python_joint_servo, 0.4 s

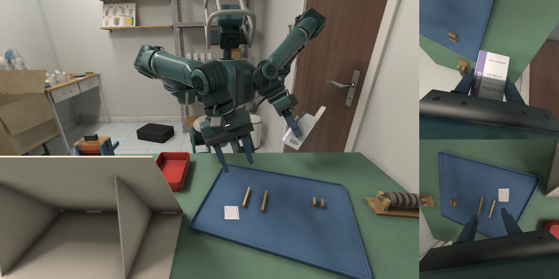R joints 119 24 -125 60 -46 71 31, 616 -167 147, 15 26 -95, -10 -95 -28, 52. L joints 138 4 -130 101 -74 74 -36, 480 86 140, 41 39 -82, -87 44 -22, 59. Torso joints 252. Base. Camera 1025 -330 424, -87 21 -44, 24 97 -3
right.servo_j([2.075, 0.418, -2.186, 1.043, -0.797, 1.245, 0.546])
right.gripper.move(0.052)
left.servo_j([2.417, 0.075, -2.261, 1.757, -1.288, 1.291, -0.623])
left.gripper.move(0.059)
torso.move(0.252)
base.move(0.000, 0.000, 0.000)

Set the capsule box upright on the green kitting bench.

right.servo_j([1.912, 0.249, -2.181, 0.764, -0.988, 1.405, 0.652])
left.servo_j([2.289, -0.113, -2.313, 1.797, -1.442, 1.558, -0.538])
left.gripper.move(0.053)
torso.move(0.250)
